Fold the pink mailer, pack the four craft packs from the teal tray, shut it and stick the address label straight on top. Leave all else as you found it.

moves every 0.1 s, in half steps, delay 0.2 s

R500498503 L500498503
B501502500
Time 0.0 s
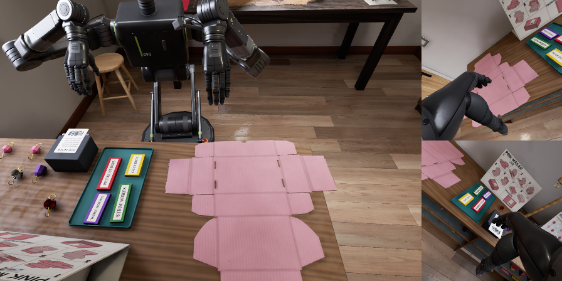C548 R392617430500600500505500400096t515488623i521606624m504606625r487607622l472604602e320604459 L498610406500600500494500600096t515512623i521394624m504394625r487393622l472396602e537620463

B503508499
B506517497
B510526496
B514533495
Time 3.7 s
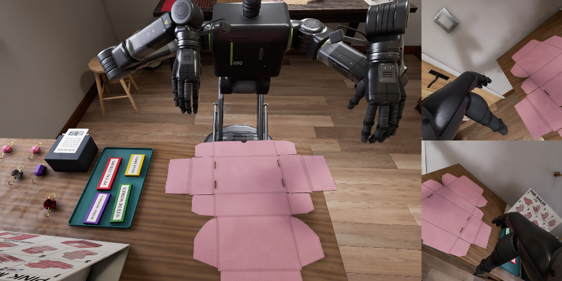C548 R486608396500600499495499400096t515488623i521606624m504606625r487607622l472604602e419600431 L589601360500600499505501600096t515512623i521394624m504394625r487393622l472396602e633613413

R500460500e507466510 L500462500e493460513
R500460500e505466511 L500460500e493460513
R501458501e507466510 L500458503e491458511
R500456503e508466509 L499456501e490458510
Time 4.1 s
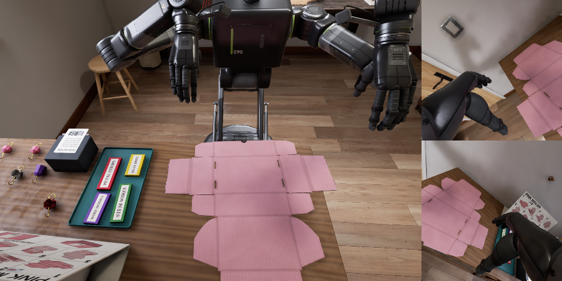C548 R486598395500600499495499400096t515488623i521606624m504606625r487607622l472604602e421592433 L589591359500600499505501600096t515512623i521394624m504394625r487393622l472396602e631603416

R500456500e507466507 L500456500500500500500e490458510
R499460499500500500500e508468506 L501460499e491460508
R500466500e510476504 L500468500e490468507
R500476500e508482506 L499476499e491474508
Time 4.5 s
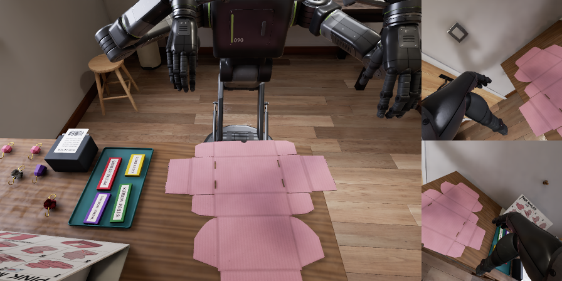C548 R486589395500600499495499400096t515488623i521606624m504606625r487607622l472604602e423584435 L589582359500600499505501600096t515512623i521394624m504394625r487393622l472396602e629594418

R500488500500500500500e506494503 L500490500500500500500e493488507
Re507504499
hold
R501498501500500500500 L499494501500500500500
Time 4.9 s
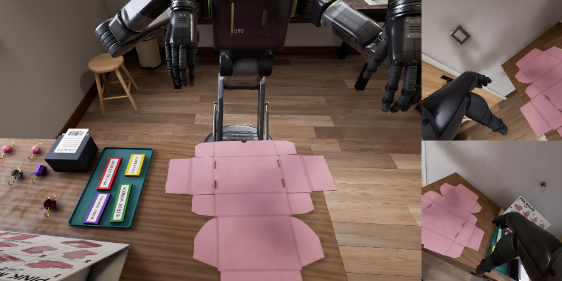C548 R486585395500600500495500400096t515488623i521606624m504606625r487607622l472604602e424581437 L589579359500600500505500600096t515512623i521394624m504394625r487393622l472396602e627589420

R500496503 L500494503
hold
Lt503498501i500498499
Lt530479502i501490496m500493499r500498499
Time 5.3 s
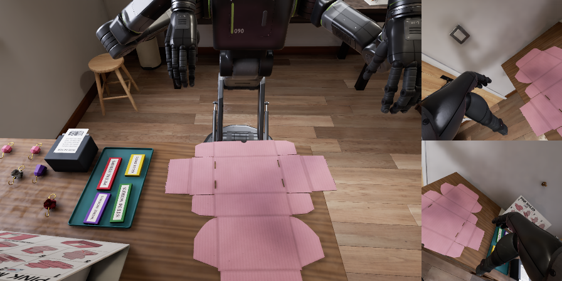C548 R486586395500600500495500400096t515488623i521606624m504606625r487607622l472604602e424582436 L589579359500600500505500600096t515512623i521394624m504394625r487393622l472396602e627589419

Lt555449491i503474485m500482496r499488496l498496498
Lt554423471i505467477m500469489r497480491l494491493
Lt519413454i505473478m500464480r496469480l491485487
Lt488434461i503483483m500477485l491485485
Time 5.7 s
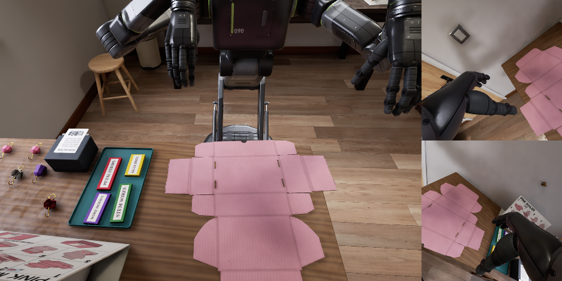C548 R486586395500600500495500400096t515488623i521606624m504606625r487607622l472604602e424582436 L589579359500600500505500600085t561479621i523377616m504380623r487385619l471394601e627589420

Li501493492m501489491r498487489
Lt485487493i500497496m501495495r499494494
Lt491495499i500499499m500496496l498497496
Rt504502501i500502499 Li500499499m500497497
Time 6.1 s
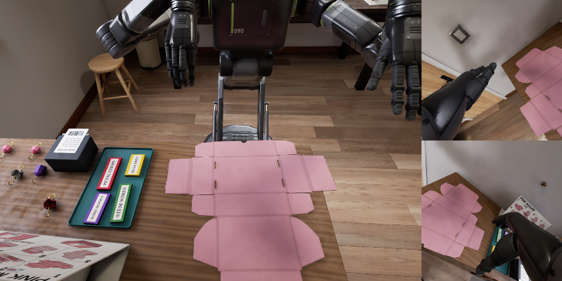C548 R486586395500600500495500400096t515488623i521606624m504606625r487607622l472604602e424582436 L589579359500600500505500600031t562400576i526358600m504350605r483358601l462380589e627589420

Rt531521502i501510496m500507499r500502499
Rt555551491i503526485m500518496r499512496l498504498 Lt499499499i500499498
Rt553578471i505533477m500531489r497520491l494509493 Lt500499498
Rt518587455i505527478m500536480r496532480l491515487 Lt501500499i500499499
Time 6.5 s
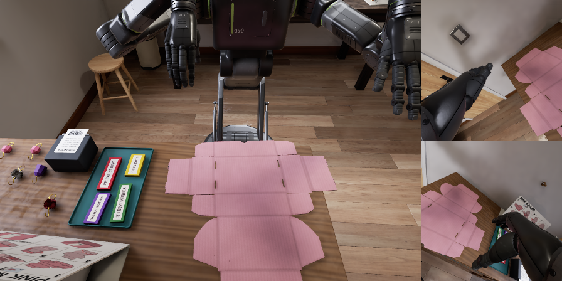C548 R486586395500600500495500400096t536499625i522611622m504611625r487608621l472605602e424582436 L589579359500600500505500600030t556397576i526358599m504347602r483355598l461380589e627589420

Rt488565462i503517483m501523485r496524483l491515485 Lt500500499i500500499
Rt479535479i501507492m501511491r498513488 Li500499499
Rt486513493i500503496m500505495r499504495 Li500498497
Rt492505498m500504496r500503496l498503496
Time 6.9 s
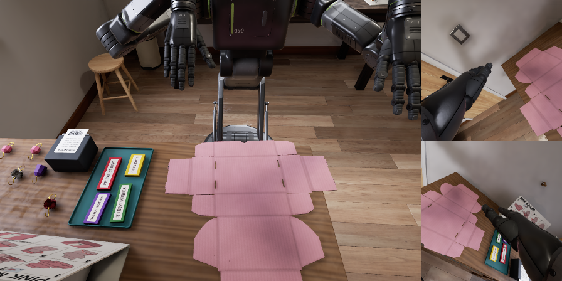C548 R486586395500600500495500400040t572589583i526641601m504648607r483640603l464617593e424582436 L589579359500600500505500600029t556396575i526358600m504347602r483355598l461380589e627589420

R497518494503498500500t495503500i500501499e488498511 L497520506503500500500i500498497e513506507
R491562479506496500500i500501499r500501499e467498532 L490566513504500499500i501498497e541518525
R484596466506494500500t499501498e462516539 L486606517506500500500e557526539
R481610460507494499500t500501499i500502497e474538533 L483622519508502500500e546540539
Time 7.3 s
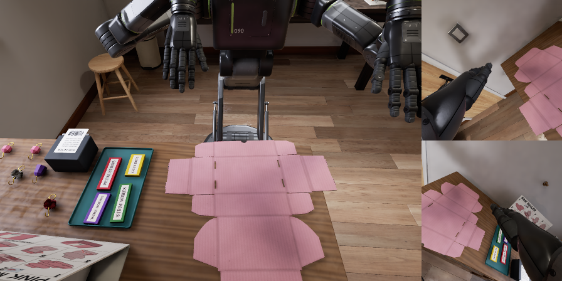C548 R486589393500600501496501400029t557603576i526641600m504653602r483645597l461620589e424581437 L589582359500600501505499600029t555396574i526359600m504347602r483355598l461380589e628590420

R482610459507494499500t499501499i500501498 L483620519508502500500e525552532
R481612460506492500500 L484620518508500500500
R480612459506492500500i501503497 L484620518508500500500
R481612460506494500500 L483620519508502500500
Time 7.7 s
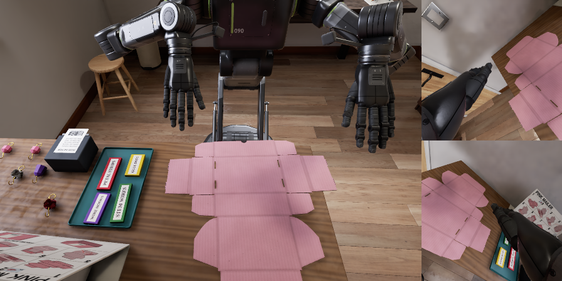C548 R482612385500600507500507400028t556604575i526641601m504653602r483645598l461620589e418587443 L585608363501600507506493600029t555396574i527359600m504347602r483355598l461380589e637598428

R482610459506494500500 L483618519507502499500
R482612459506492500500i500501499 L485620520507500499500
R482612459507492499500i500501499 L484618518507500502500
R481614460508494500500 L483622519507500502500
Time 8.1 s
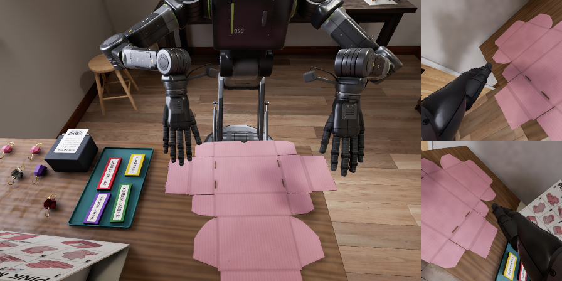C548 R478635376499599513506513401029t555604574i527643598m504653602r483645598l461620589e418597446 L582634367501599513507487599029t555396574i527359600m504347602r483355598l461380589e638610434

R486590469504496501500i500501498 L487596515506500500500
R493546484 L493550510
R499510496 L499510504
Ri500500499
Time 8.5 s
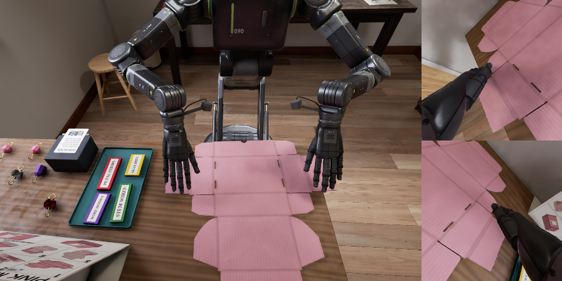C548 R475655369498598518510518402029t555604574i527643598m504653602r483645598l461620589e422606445 L579655370501598518507482598029t555396574i527359600m504347602r483355598l461380589e636620439

R500498503500498500500i500500499
hold
R500498500500500500500i500501499
Ri500504495
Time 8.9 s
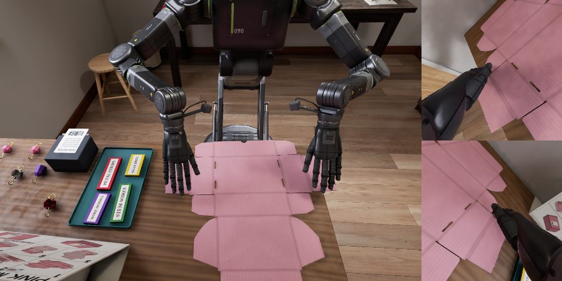C548 R475657369498598517510518402028t555604574i526640602m504653602r483645598l461620589e423606445 L578657370501598517507483598029t555396574i527359600m504347602r483355598l461380589e636621440

hold
R500496503 L500496503l500498497
R500494503 L500494503
hold
hold
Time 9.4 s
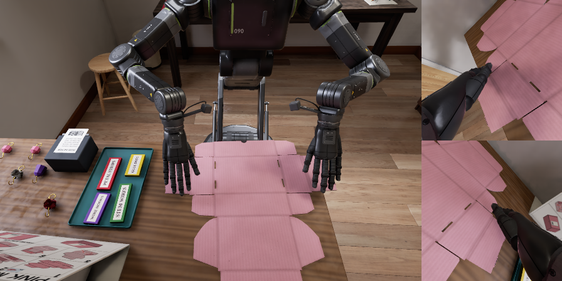C548 R475657369498598518510518402028t555604574i526640601m504653602r483645598l461620589e423606445 L578657370501598518507482598029t555396574i527359600m504347602r483355598l461380588e636620439

L501498501
hold
R501500501 L501500501
R501514501 L501514501
R503532503 L504532501500502500500
R501542504 L503542503
R501542504 L503542503
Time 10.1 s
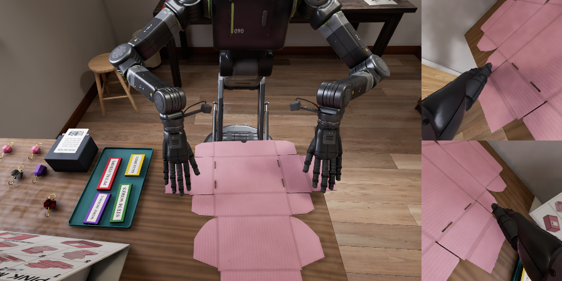C548 R475657368498598517510517402028t555604574i526640601m504653602r483645598l461620589e423607445 L579657370501598517507483598029t555396574i527359600m504347602r483355598l461380589e636621440

R501534507 L500534506
R501522510 L500522511
R500510517 L501510516i500498497
R500508523i501503496 L501506521i500498497
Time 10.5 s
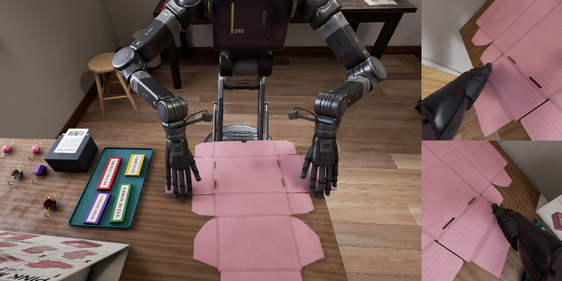C548 R475666369498598518510518402028t555604574i526640601m504653602r483645598l461620589e424610446 L579666371501598518508482598029t555396574i527359600m504346601r483355598l461380589e636624442

R501504533 L502504531m500502503
R502502542503502500500i501502497m500498503 L502504540i500498497m500503504
R502502548i501502497m500497504 L503502544m500504505
R502502548i501502496m500496505 L505502545504502499500i500498497
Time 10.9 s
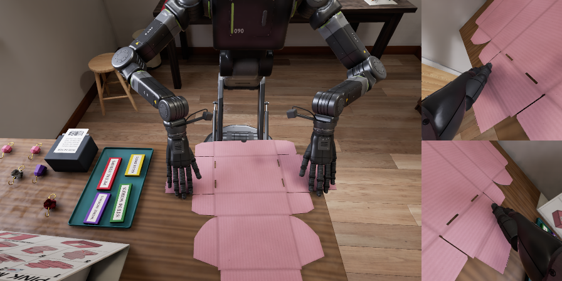C548 R475667373498599516510516402030t555604574i526643598m504655599r483645598l461620589e422611449 L579667374501599516507484598031t555396574i527357598m504344599r483355598l461380589e638625445

R502502548i501502496m500496504 L503502544
R502502548i501502495m500496504 L503502544i501498496m500504505
R505502548504502499500m500495505 L503504544i501498496
R503502547i500501497e484492518 L503504544503502500500i501498495m500505505
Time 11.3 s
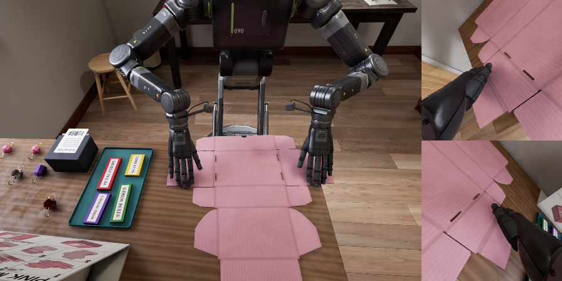C548 R476667382498599516509516402030t555604574i527643598m504655600r483645597l461620589e418611454 L580667382502599516508484598031t555396574i526357598m504344599r483355597l461380588e642625449

R502502548i499500501 L505502545i501497494m500504505
R502502548i499498504m501496506 L503502544m500506506
R503502550504502501500i500499503m501495506 L503502544i500500501m500506507
R502502545m501494507 L503502541
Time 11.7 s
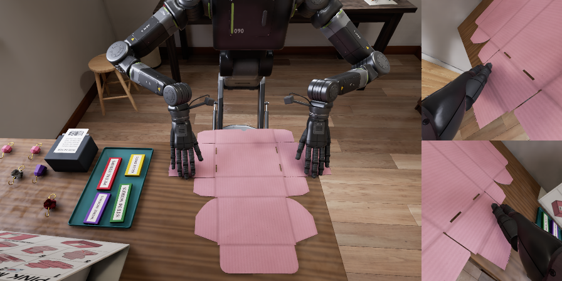C548 R476667391499599516509516402031t555604574i527645594m504655600r483645597l461620589e414610459 L580667391502599515509485598032t555396574i527356595m504345600r483355597l461379588e646625454

R502502531 L504502530i499502504m501506507
R501502516 Ll499498497
Rm500494506 Lm501507507
R500504503
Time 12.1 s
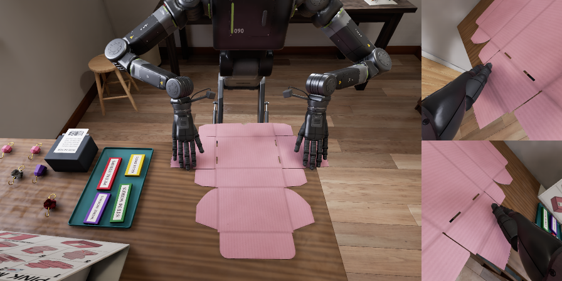C548 R477667399499599515508516402030t555604574i527644597m505654601r483645597l461620589e412610463 L581667398502599515509485598031t555396574i527355595m504346601r483355597l461379588e648624458

Rm500494507
R500494503 L513504490501512501500m500506506
R499474499m500494507 L539506460493532504500
R511464509500490497500 L561506433486548508500m500505506
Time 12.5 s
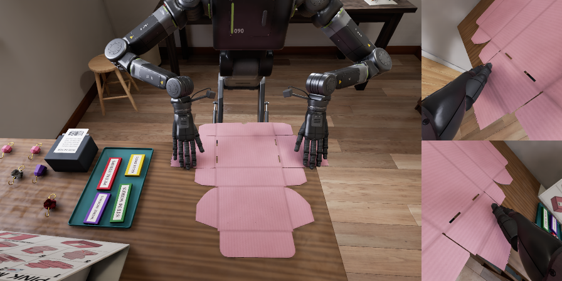C548 R477667399499599516508516402030t555604574i527644597m505654601r483645597l461620589e412610463 L581667398502599515509485598030t555396574i527356597m505347602r483355597l461379588e649624458

R538474533490472496500m500499500 L571506421481554510500m499503503
R553492558486460494500m500504496l500502497 L568502424480550511500m499501502
R554498565486456494500m500505495 L561500428480548511500m499501501
R550498560486458494500m500503496 L551500429480544511500m500497497e506474483
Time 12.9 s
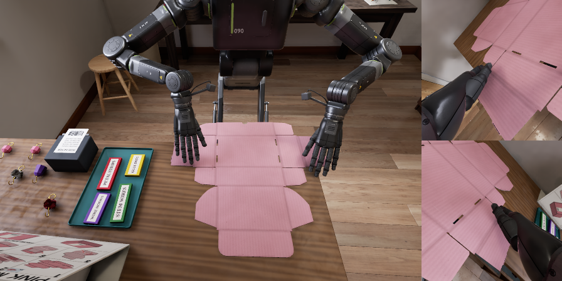C548 R480662402499599513517513402027t555604574i527644597m505648608r483645597l461620588e411608464 L591668386500600505539495592028t556396574i526356597m505351607r483355597l460379588e656616462

R550498558485460493500 L525512428478542515500m500496495
R551500556485460493500 L499524426478540518500m500495495
R556506552485464493500 L479534429481540521500
R564514544486470491500e511524503 L472536430481540521500
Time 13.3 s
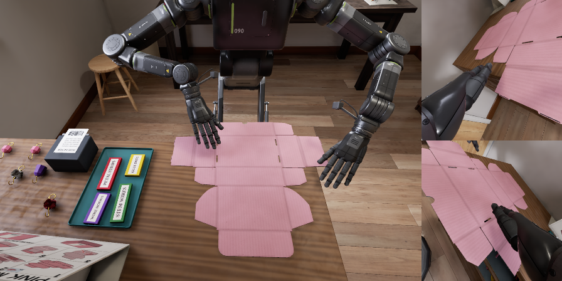C548 R491662414501600502546501411029t555604574i527644597m505653602r483645597l461620589e408608470 L601670371491599492567512574029t556396574i526356597m504349605r483355597l460379588e657612459

R570524535486474488500e521536496 L470534437483536519500m500500499
R566546525487480490500 L480520461487522512500m500499498
R555564519492488491500 Lm500500499
R534552512494494494500
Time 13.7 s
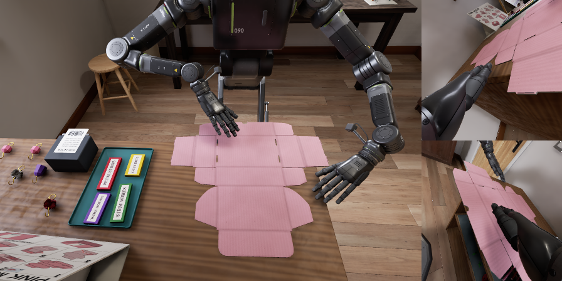C548 R503664423506600493564490424030t555604574i527644597m505653602r483645597l461620589e410613471 L596676357475596485580529553030t556396574i526356597m504346602r483355597l460379588e641623447

R511530506 Lm500501501
R500520500 L500500503
R497520500m500500501
Ri499497503
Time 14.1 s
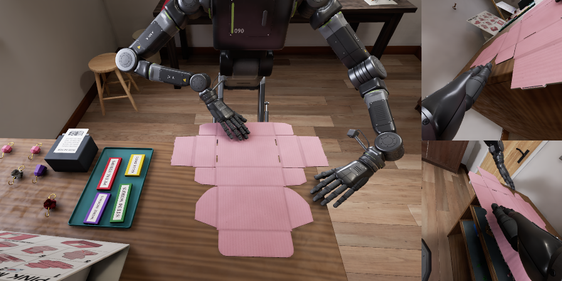C548 R513675426512598488569483430030t555604574i527644597m504654601r483645597l461620589e415622472 L594678354470594483582534546030t556396574i526356597m504347601r483355597l460379588e638624445

Ri500499500
hold
R499504501i500502498m500496504r499498503
Rm500496505r499497503
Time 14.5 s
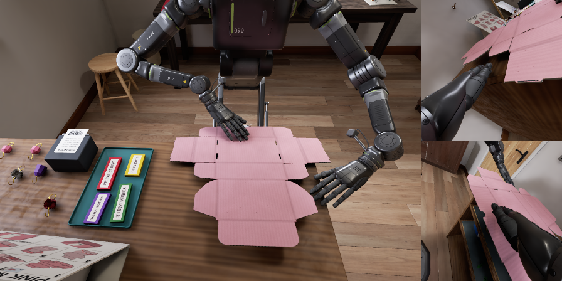C548 R513677426513598486569481430030t555604574i527642599m504656599r483646595l461620589e415623474 L594678354470594483582534546030t556396574i526356597m504347602r483355597l460379588e638624445

hold
Rm500495506r500497503
Rm500496504
R497504500r500497504 L499500499
